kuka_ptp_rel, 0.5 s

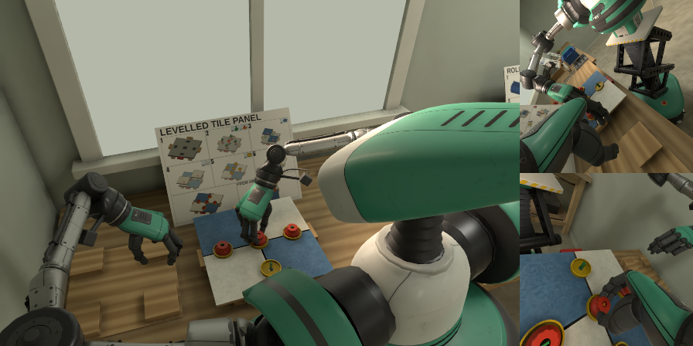R joints 98 32 -101 93 123 -60 -62, 440 6 83, -1 -1 -100, -35 93 -1, 23, tips 14 28 124, 24 65 125, 7 67 125, -10 40 60, -21 40 55. L joints 105 65 -97 91 130 -90 -91, 444 271 155, 1 1 -100, 44 90 1, 42, tips 15 -18 124, 24 -75 126, 6 -75 125, -10 -40 66, -21 -39 60. Torso joints 253. Base. Camera -136 375 798, 67 -44 -60, -55 -84 0

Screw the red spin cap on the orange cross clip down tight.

R: PTP_REL {A1 17.95, A2 2.13, A3 -19.42, A4 17.59, A5 -29.31, A6 25.54, A7 66.54}
R: GRIP(8.3)
R: SET_ring({ring_x 0.1, ring_y 1.0, ring_z -2.5})
R: SET_little({little_x -0.4, little_y 1.2, little_z -2.1})
L: PTP_REL {A1 0.19, A2 -0.05, A3 0.10, A4 -0.11, A5 0.07, A6 -0.21, A7 0.09}
L: GRIP(41.4)
SET_torso({t1 -1.7})
